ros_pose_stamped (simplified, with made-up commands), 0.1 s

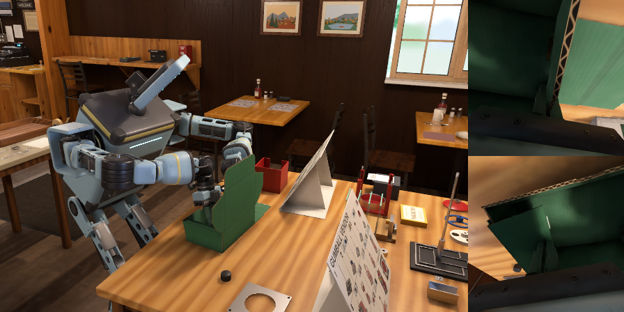R 550 -50 73, 29 -10 -95, -4 99 -12, 5. L 569 136 17, 33 0 -95, 0 100 0, 3. Base. Camera 1292 -990 759, -54 77 -34, 82 57 1
right_pose: {position: {x: 0.5496, y: -0.0500, z: 0.0730}, orientation: {x: -0.030, y: 0.987, z: -0.056, w: 0.145}}
right_gripper: {position: 0.0047}
left_pose: {position: {x: 0.5692, y: 0.1365, z: 0.0174}, orientation: {x: 0.000, y: 0.986, z: -0.001, w: 0.165}}
left_gripper: {position: 0.0027}
base: {forward: 0.0000, left: 0.0000, turn_left: 0.000}

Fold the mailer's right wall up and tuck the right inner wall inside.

right_pose: {position: {x: 0.5541, y: -0.0525, z: 0.0683}, orientation: {x: -0.030, y: 0.987, z: -0.056, w: 0.146}}
right_gripper: {position: 0.0090}
left_pose: {position: {x: 0.5735, y: 0.1354, z: 0.0144}, orientation: {x: -0.001, y: 0.987, z: -0.001, w: 0.159}}
left_gripper: {position: 0.0034}
base: {forward: 0.0005, left: -0.0003, turn_left: -0.001}
